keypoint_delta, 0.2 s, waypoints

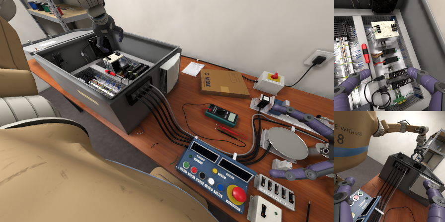R 250 237 104, -95 10 31, 24 -41 88, 126, tips 0 -74 146, 0 74 147. L -264 236 598, -13 83 55, 71 -31 63, 66, tips 0 41 142, 0 -42 143. Camera 1264, 0 79 61, 100 0 0

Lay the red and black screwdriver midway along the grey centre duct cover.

R500500500 L503498500503499502497501497t500501501i500500501
